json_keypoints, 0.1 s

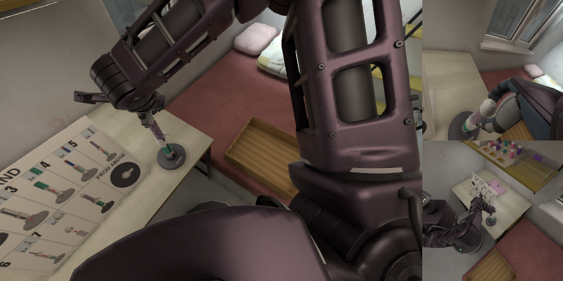R 407 109 1042, -5 22 -98, 98 -18 -9, 40, tips 13 13 104, 20 65 106, 6 65 105, -8 35 51, -18 33 46. Base. Camera 116 -14 1360, 49 -10 -87, -20 -98 0
{"arm": {"points": [412.6, 83.0, 1158.6, 377.5, 114.2, 1044.2, 436.0, 103.5, 1038.9], "thumb": [12.9, 12.7, 104.5], "index": [20.1, 65.2, 105.8], "middle": [5.5, 64.8, 105.5], "ring": [-8.4, 34.5, 50.7], "little": [-18.1, 33.4, 45.7]}, "base": [0.0, 0.0, 0.000]}

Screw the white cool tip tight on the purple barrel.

{"arm": {"points": [429.8, 89.1, 1158.2, 380.5, 101.9, 1045.8, 435.6, 116.1, 1038.0], "thumb": [12.8, 14.6, 104.5], "index": [19.5, 64.4, 105.8], "middle": [5.5, 64.5, 105.5], "ring": [-8.3, 32.8, 53.7], "little": [-18.0, 33.3, 47.2]}}
